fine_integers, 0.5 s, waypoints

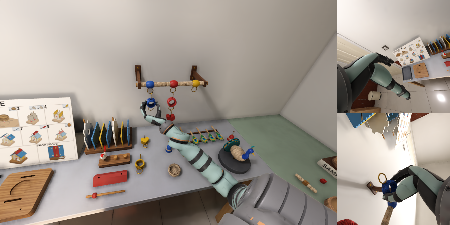R 535 -347 279, 79 -46 42, 49 87 3, 36, tips 13 13 105, 17 62 106, 3 62 105. L 391 201 635, 0 0 -100, -100 0 0, 81, tips 13 10 103, 18 -89 104, 3 -89 105. Base. Head -41 31. Camera 118 -60 601, 58 -57 -58, -66 -75 7
53453,-34719,27908,3198,11039,-4343,3642,1265,1282,10497,1725,6163,10585,344,6206,10517,39132,20063,63457,22210,-22198,1,8060,1271,1029,10333,1783,-8900,10427,342,-8949,10526,0,0,0,-7211,5401

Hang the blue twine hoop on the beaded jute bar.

55747,-35841,27513,3236,11857,-4375,3298,1268,1516,10481,1711,5965,10551,346,6084,10493,39141,20056,63453,22213,-22201,14,8060,1271,1029,10332,1783,-8900,10427,342,-8949,10526,0,1,0,-7193,5402
